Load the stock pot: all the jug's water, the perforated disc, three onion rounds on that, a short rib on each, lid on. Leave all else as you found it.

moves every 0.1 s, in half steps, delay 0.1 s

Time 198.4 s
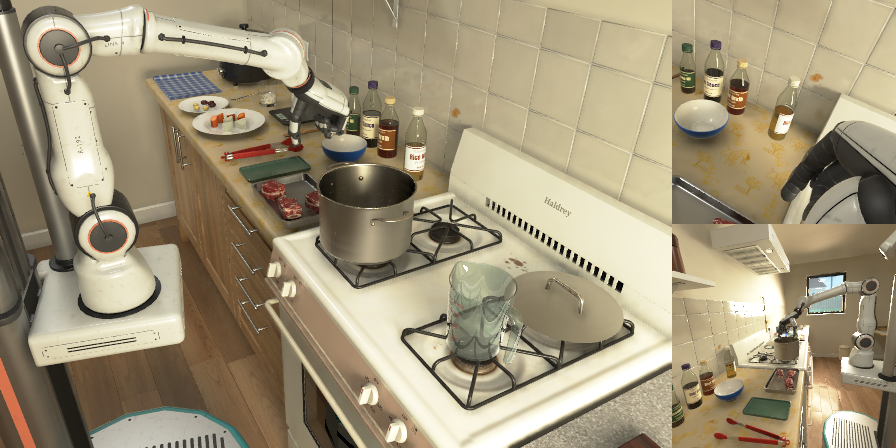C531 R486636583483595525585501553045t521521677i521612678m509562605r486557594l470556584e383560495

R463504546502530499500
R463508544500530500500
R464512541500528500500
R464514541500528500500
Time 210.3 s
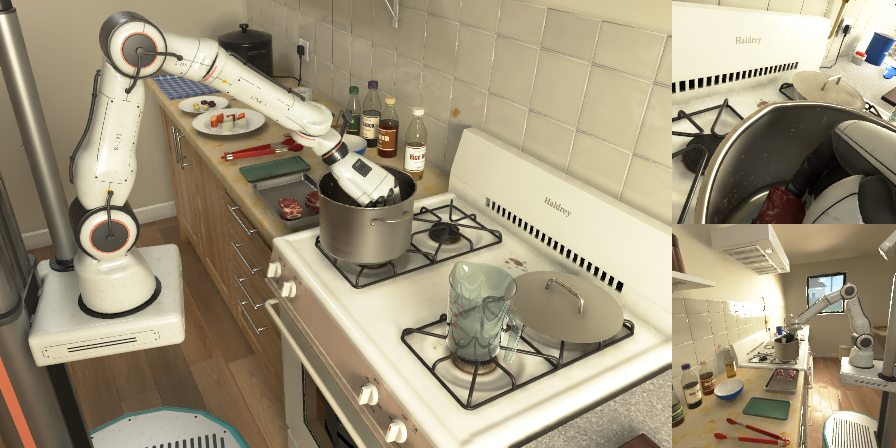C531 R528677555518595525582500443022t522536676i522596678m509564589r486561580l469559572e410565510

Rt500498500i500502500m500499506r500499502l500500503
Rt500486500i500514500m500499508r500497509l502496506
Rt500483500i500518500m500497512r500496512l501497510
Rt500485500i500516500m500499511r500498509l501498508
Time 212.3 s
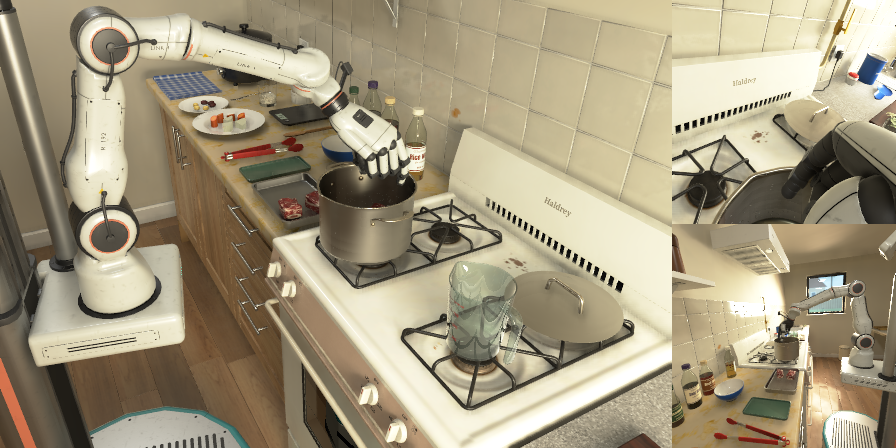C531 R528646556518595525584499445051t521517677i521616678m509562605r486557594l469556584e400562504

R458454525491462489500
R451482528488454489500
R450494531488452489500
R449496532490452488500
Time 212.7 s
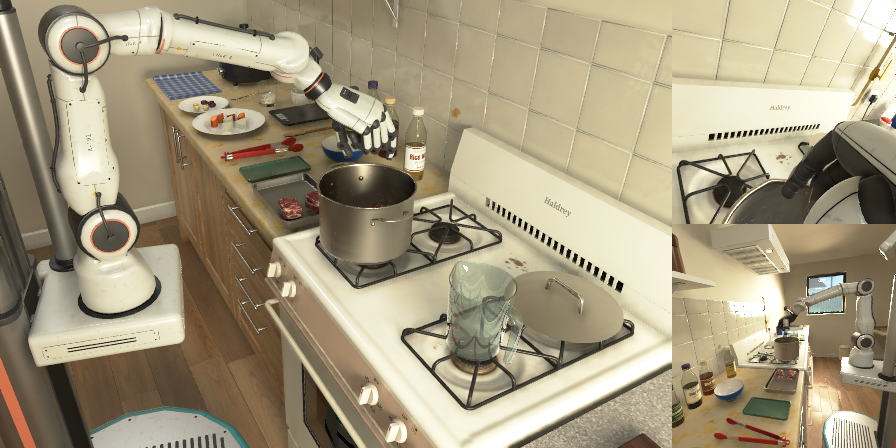C531 R519637562518596522596488473051t521517677i521616678m509562605r486557594l469556584e389560499

R448496531490452488500
R448496531490452488500
R448498531488450489500
R448498531489452491500
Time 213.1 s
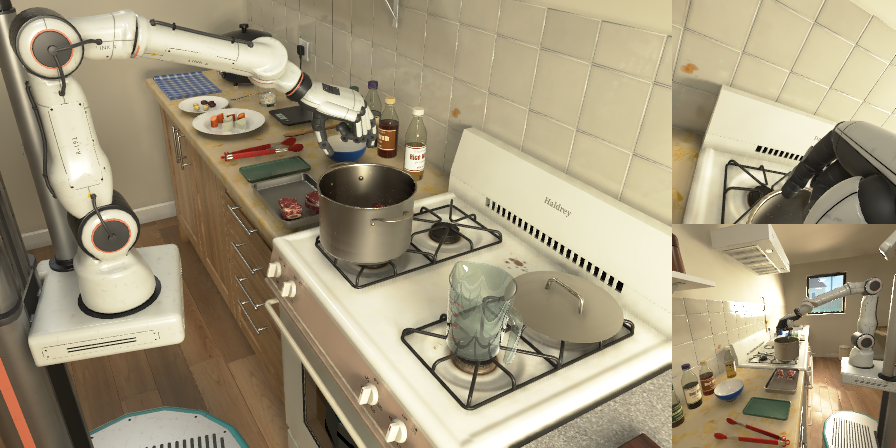C531 R508636569520596520597478510051t521517677i521616678m509562605r486557594l469556584e380560493

R450498531491454489500
R453498528491456489500
R455498527491458492500
R456498526491458492500
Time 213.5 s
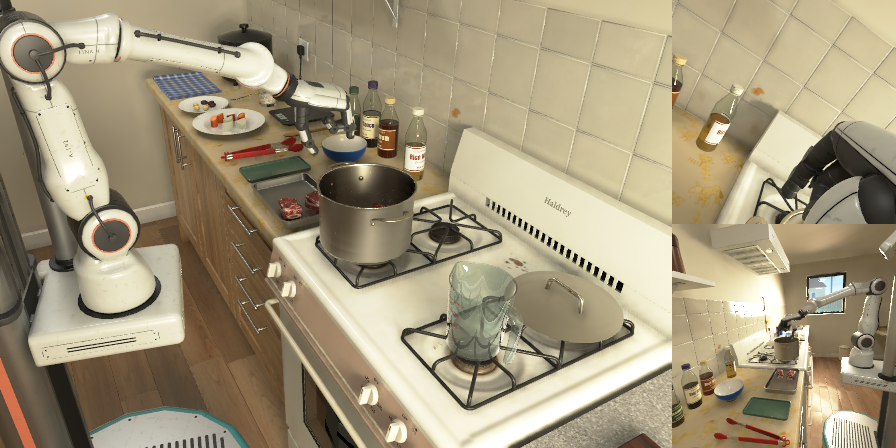C531 R497636575522596517585472544051t521517677i521616678m509562605r486557594l469556584e374561489

R458500527491458492500
R458500527492460494500
R456504526491458492500
R458510525492456491500
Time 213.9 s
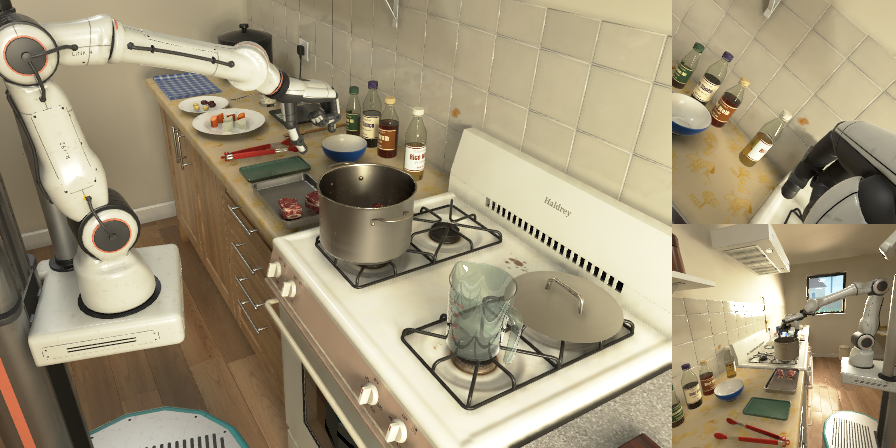C531 R488636581524596516566472570051t521517677i521616678m509562605r486557594l469556584e372561487

R458516525489454491500
R461524522489452491500
R465534521489452491500
R470546517487452490500
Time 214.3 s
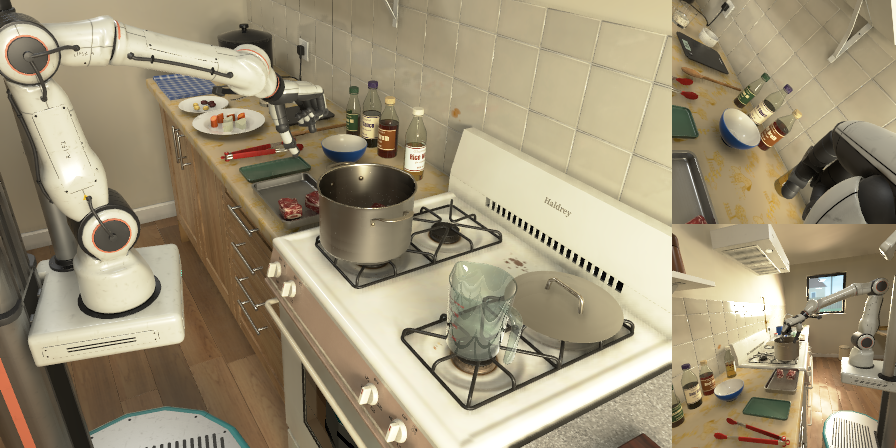C531 R480640586527595515535475590051t521517677i521616678m509562605r486557594l469556584e372561487

R473560515484452490500
R478572511485454489500
R482580507485456489500
R487580503485458492500
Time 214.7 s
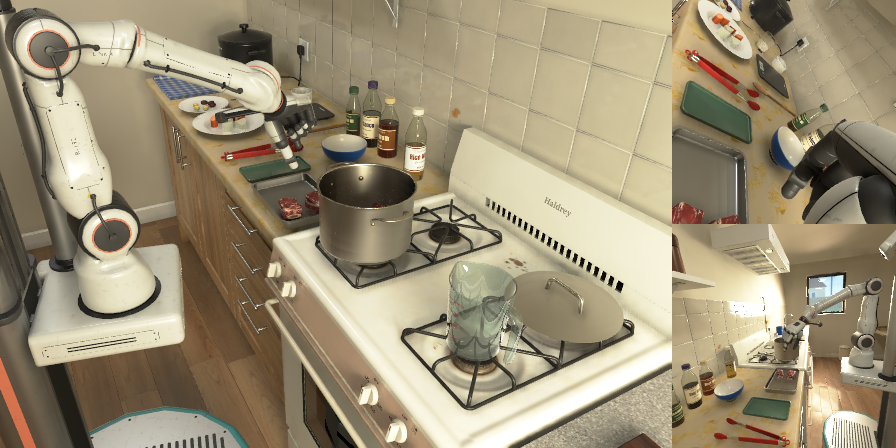C531 R475651589531594514503484599051t521517677i521616678m509562605r486557594l469556584e379560492

R488574502486462493500
R492564499489468493500
R494552499492474494500
R496538498495482497500
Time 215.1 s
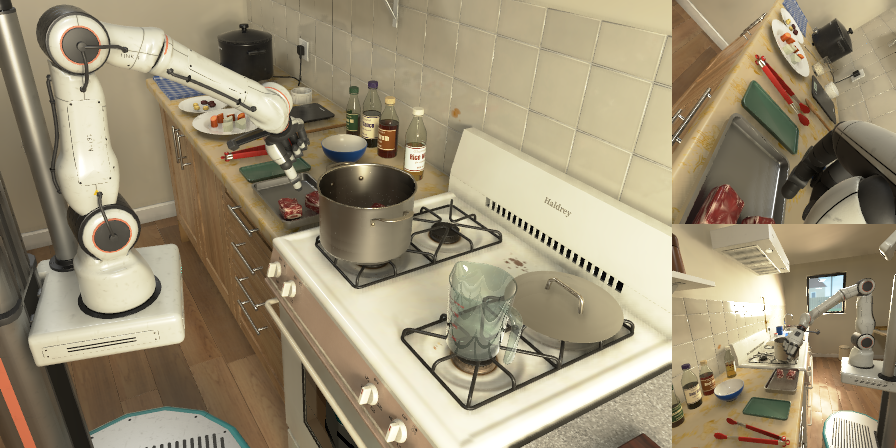C531 R473669590534593513471497596051t521517677i521616678m509562605r486557594l469556584e389560499

R499524498496490498500
R500510497
hold
hold
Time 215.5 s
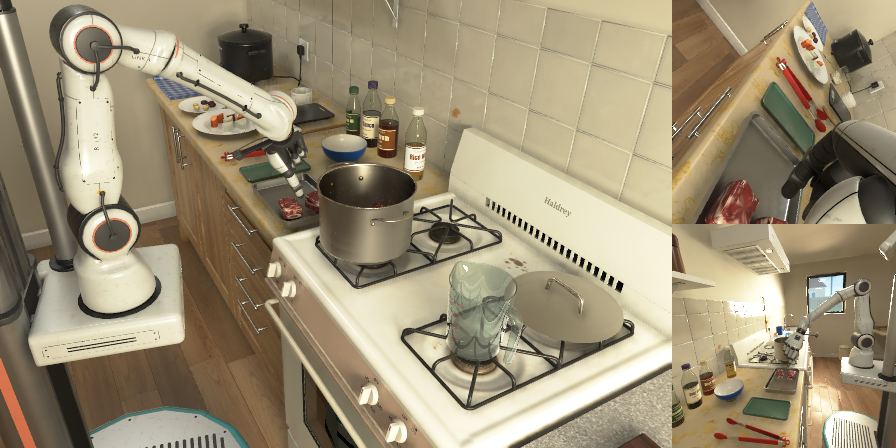C531 R473674591535593513465500594051t521517677i521616678m509562605r486557594l469556584e393561501

R492512509500498500500
R485528520
R484540524500498500500
R485542520
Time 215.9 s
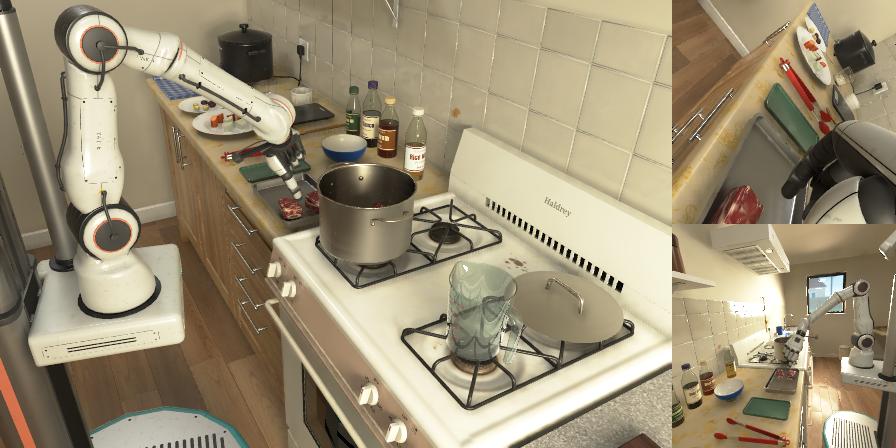C531 R471678594535593513464500593051t521517677i521616678m509562605r486557594l469556584e395561503

R490542513
R494540505
R496536501
R499534498
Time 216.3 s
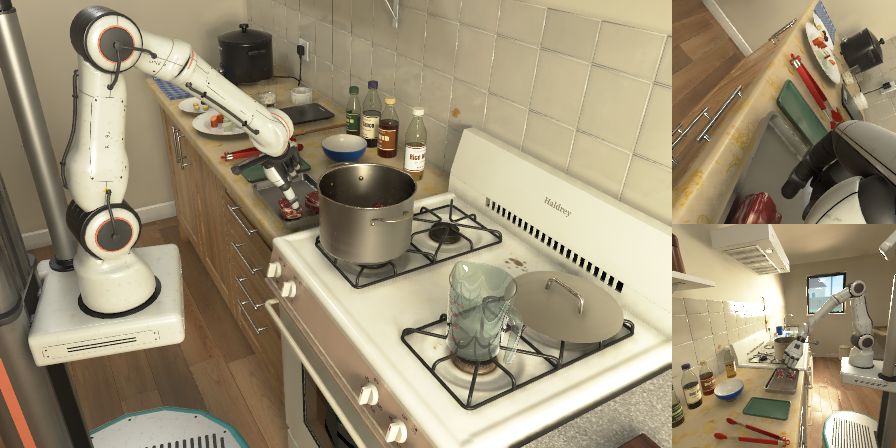C531 R469687597535593513464500593051t521517677i521616678m509562605r486557594l469556584e400562507

R499532498
R500528497
R500516497
hold
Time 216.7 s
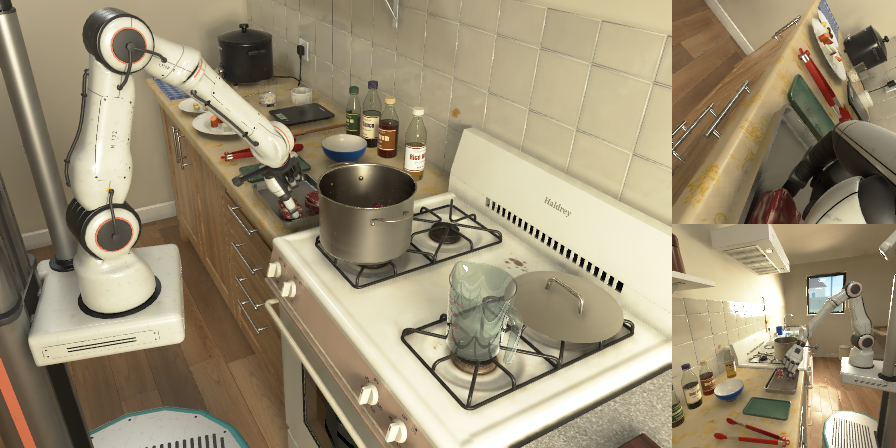C531 R469694597534593513463500593051t521517677i521616678m509562605r486557594l469556584e404563511

hold
R497498497
Rt500503500i500497500
Rt500509500i500492500
Rt500512500i500488500
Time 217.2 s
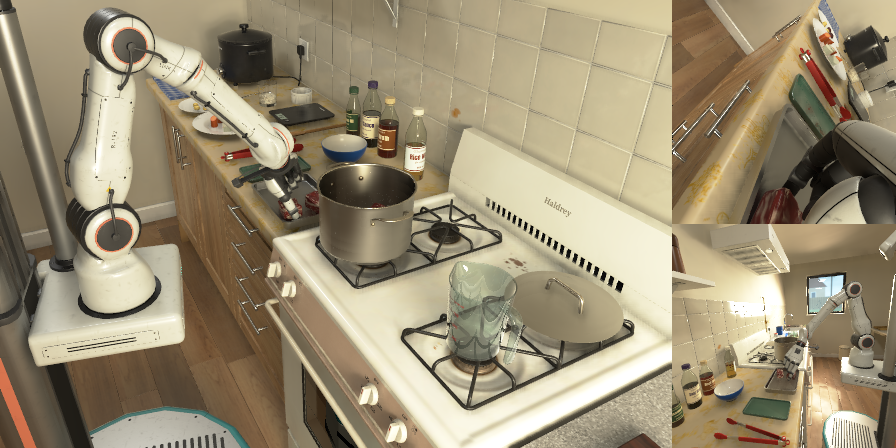C531 R469694597535593514463500593050t521517677i521615678m509562605r486557594l469556584e404563511

Rt500511500i500488500
Rt500510500i500487500
Rt500510500i500486500
Rt500501499i500496499
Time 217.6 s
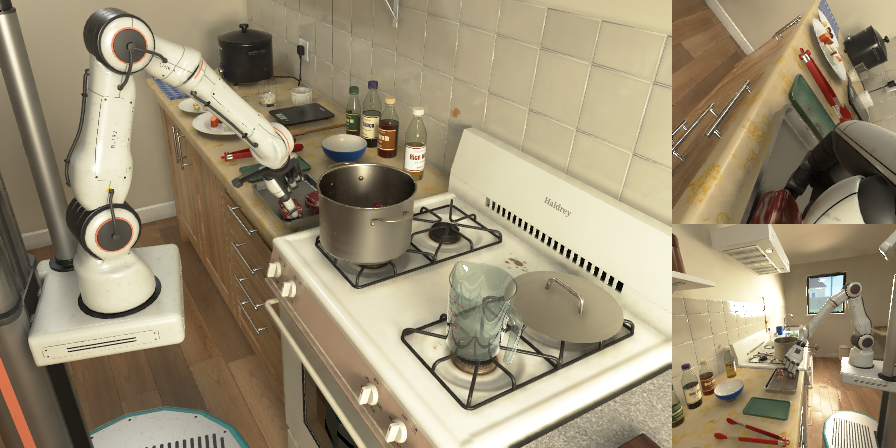C531 R469694597535593514463500593034t521528677i521604679m509562605r486557594l469556584e404563511

Rt500507499i501490498m500500499r500501498l501500499
Rt501513498i502486497m500499495r500500496l501501496
Rt501516498i502484497r500500496
Rm500500495r500500496l501501496
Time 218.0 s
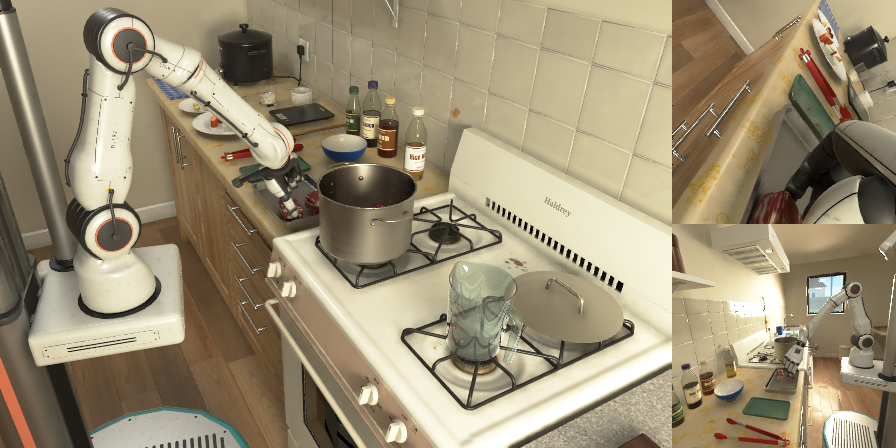C531 R469694597535593514463500593029t521529677i521599678m509562604r486557592l470556583e404563511

Rt501512498m500500495r500500496l501501497
Rr500500496l501501497
Rm500500496r500501496l500501497
R499494498m500500496r500501496l500500497
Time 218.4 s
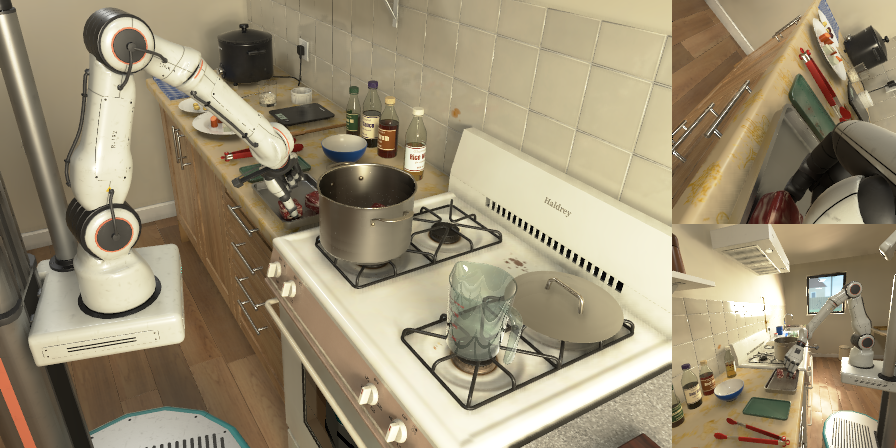C531 R469694597535593514463500593025t521532677i522596678m509561597r486557588l470557579e404563511

R499478498m500500496r500501496l500501497
R500454497m500501496r499501496l500501497
R500428497503504500500l500501497
R502410496506512501500m500502498r499502498
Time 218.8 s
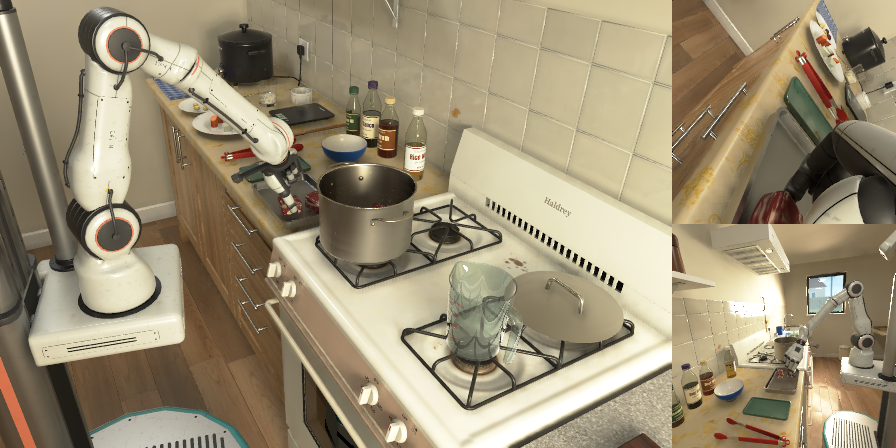C531 R469691597535593514463500593025t521533677i522596678m510561593r486558583l470558575e401562509

R508394488508522501500m500502498
R519384479513532500500r500502499
R532384470517538502500r500502499
R543392461517542502500
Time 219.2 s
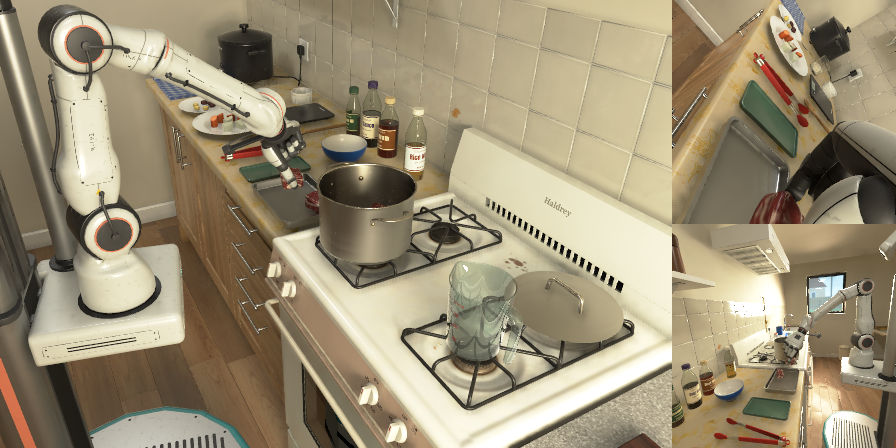C531 R471671595536592514475494597026t521533677i522596678m509564589r486560580l469559572e387560498

R552398454514544501500
R556404448514546501500
R562420440510548502500
R565438435504548502500
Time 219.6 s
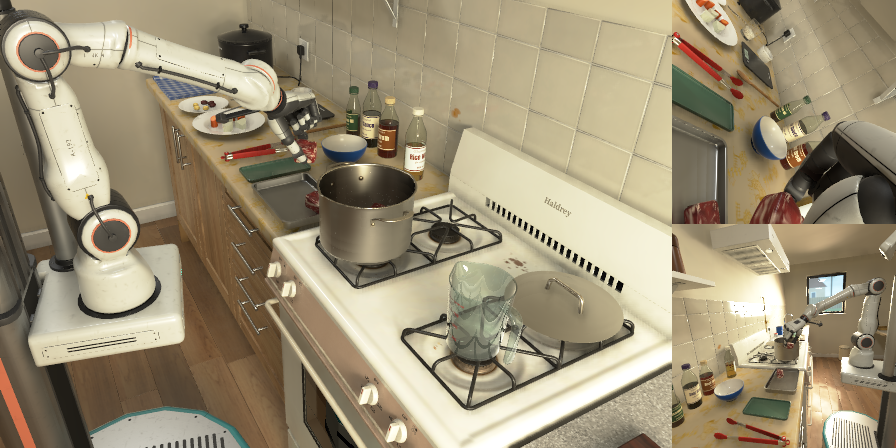C531 R482645585540591514512480597026t521533677i522596678m510564589r486561579l469559572e375561489

R565460435497548503500
R563474435495546504500
R563488432491546505500
R564496431488544505500
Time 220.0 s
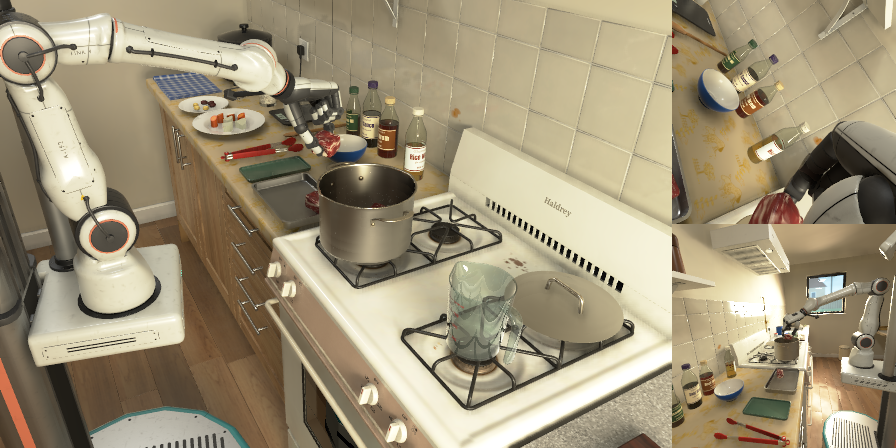C531 R496635570539592501546480587026t521533677i522595678m510564589r486561579l469559572e371561488

R568502428487546506500
R571504423485548507500
R571506423487548506500
R566506426487544506500
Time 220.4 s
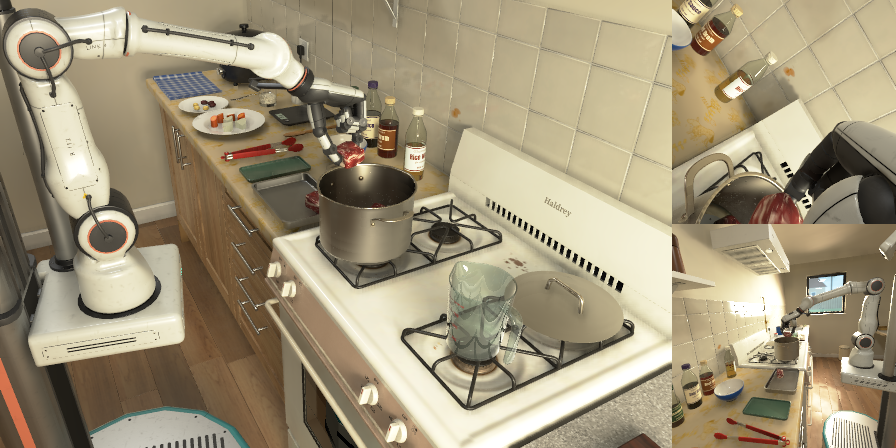C531 R509635554530594483573489567026t521533677i522595678m510564589r486561579l469559572e378560492

R557504437487538506500
R549504446488532505500
R536504459491524502500
R525502471493518501500
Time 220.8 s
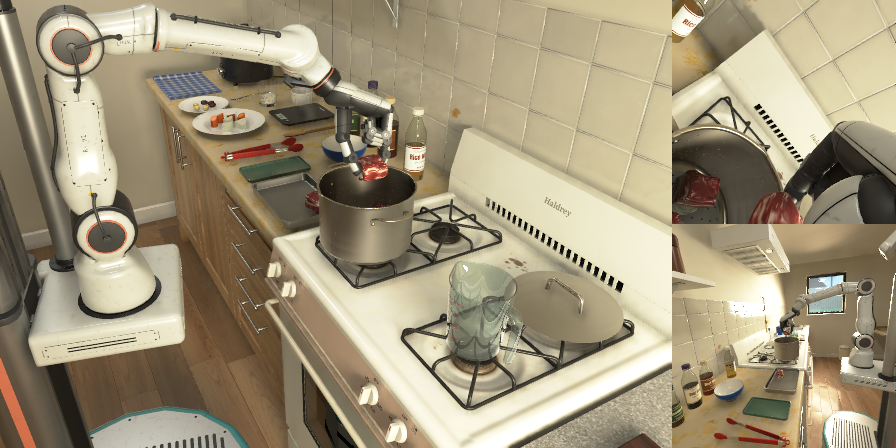C531 R522636539517594470590497543026t521533677i522595678m510564589r486561579l469559572e389560498

R514502483493510501500
R504502492496504501500
hold
hold
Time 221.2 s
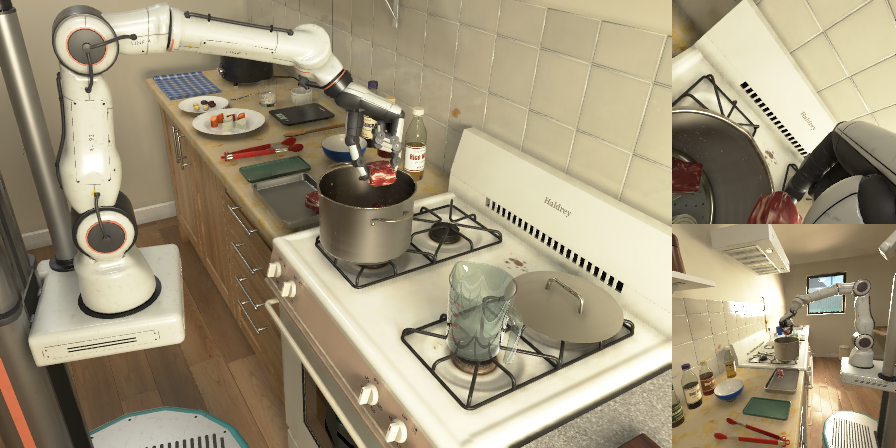C531 R525636535513593466594500534026t521533677i522595678m510564589r486561579l469559572e394560499

R498516501499498498500
R500536500
R499558498
R499570498
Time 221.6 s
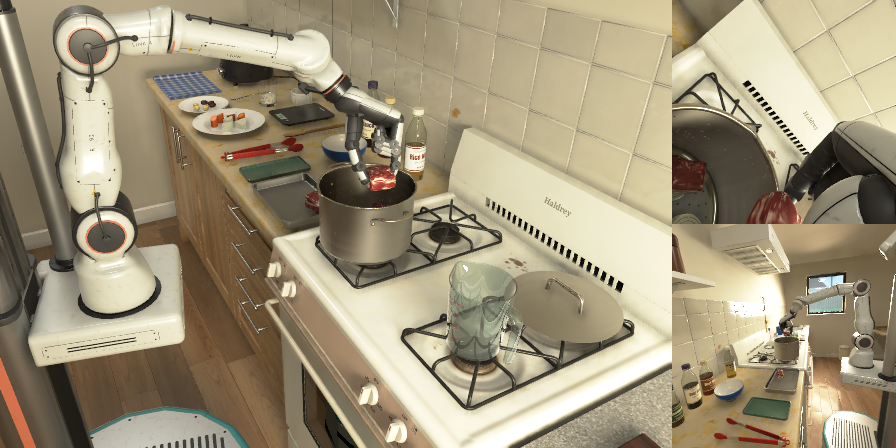C531 R525639535513593465594499535025t521533677i522595678m510564589r486561579l469559572e394561500

R499580498
R499580498499500498500
R497578500
R497572500
